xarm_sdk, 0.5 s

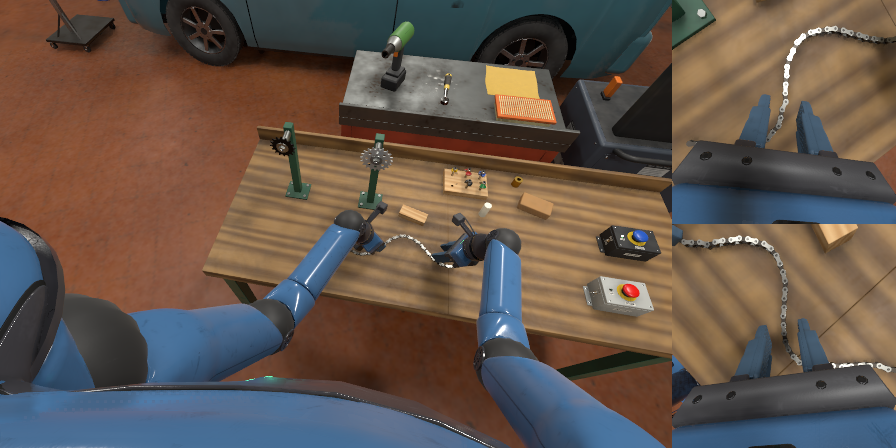R 601 -188 56, 25 42 -87, 85 -52 0, 34. L 591 8 56, 36 -33 -87, -67 -74 1, 34. Base. Camera 98 16 917, 52 13 -85, 23 -97 0
right.set_servo_cartesian([601.0, -188.4, 56.0, -179.8, -29.2, 58.5])
right.set_gripper_position(308)
left.set_servo_cartesian([590.9, 7.9, 56.3, 179.5, -29.0, -41.7])
left.set_gripper_position(307)
base.move(0.0, 0.0, 0.0)

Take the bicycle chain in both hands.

right.set_servo_cartesian([597.5, -187.3, 35.7, -179.8, -29.2, 58.5])
left.set_servo_cartesian([589.2, 9.0, 35.6, 179.6, -29.0, -41.7])
